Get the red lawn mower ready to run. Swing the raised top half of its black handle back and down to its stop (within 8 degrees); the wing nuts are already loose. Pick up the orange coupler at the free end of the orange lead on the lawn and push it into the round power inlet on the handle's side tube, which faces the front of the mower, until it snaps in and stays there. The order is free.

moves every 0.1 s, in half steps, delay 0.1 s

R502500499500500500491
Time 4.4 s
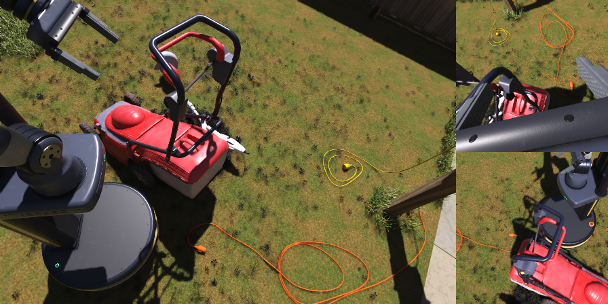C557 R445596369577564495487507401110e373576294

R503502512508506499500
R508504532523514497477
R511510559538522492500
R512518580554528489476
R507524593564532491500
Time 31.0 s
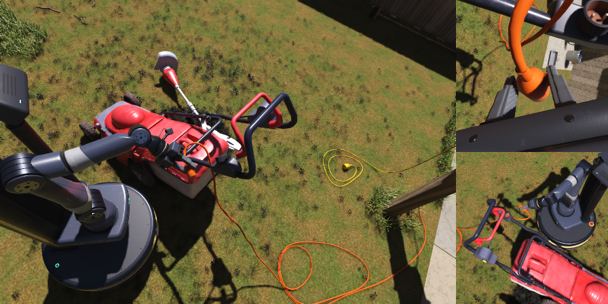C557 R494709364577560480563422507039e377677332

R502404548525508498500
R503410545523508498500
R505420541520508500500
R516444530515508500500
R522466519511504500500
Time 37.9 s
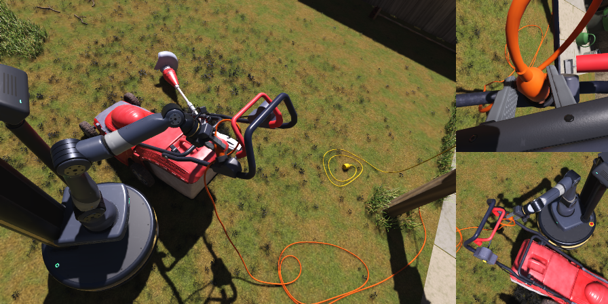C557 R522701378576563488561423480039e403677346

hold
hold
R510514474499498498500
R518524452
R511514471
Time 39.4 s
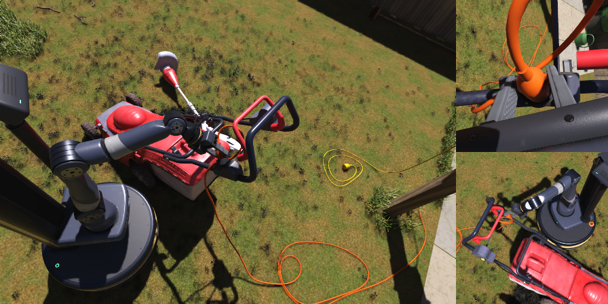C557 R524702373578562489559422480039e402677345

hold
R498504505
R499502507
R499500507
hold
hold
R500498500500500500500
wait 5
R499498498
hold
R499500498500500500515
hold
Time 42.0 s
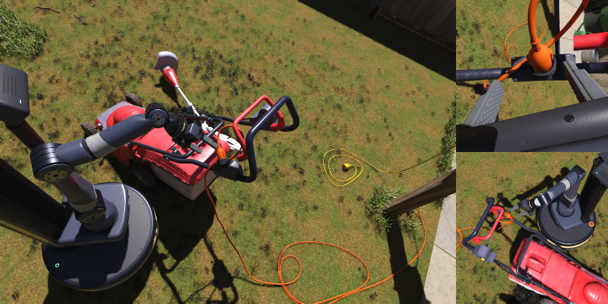C557 R504694373577562488560422481080e385676336

R415494481501500502500
R438496484
R464498488
R484500494
hold
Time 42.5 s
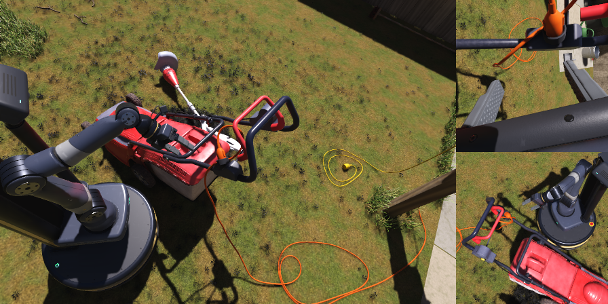C557 R487693369577563488560422480080e374677329

R500500500
hold
hold
hold
hold
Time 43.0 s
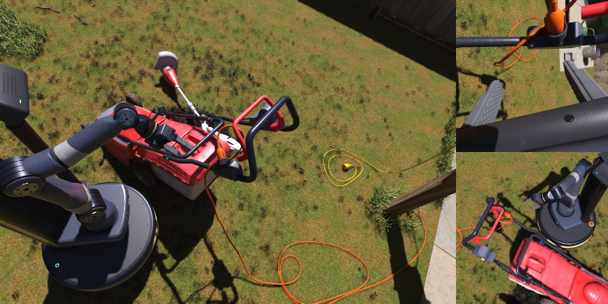C557 R487693369577563488560423480080e374677329

hold
hold
hold
hold
hold
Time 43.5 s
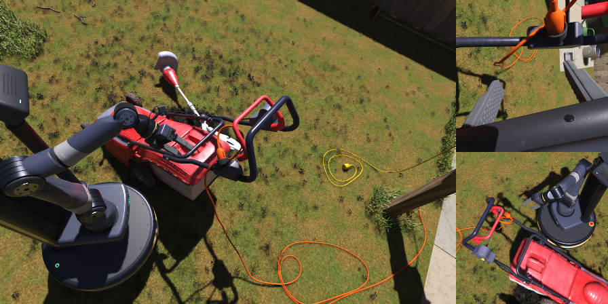C557 R487693369577563488560423480080e374677329

done
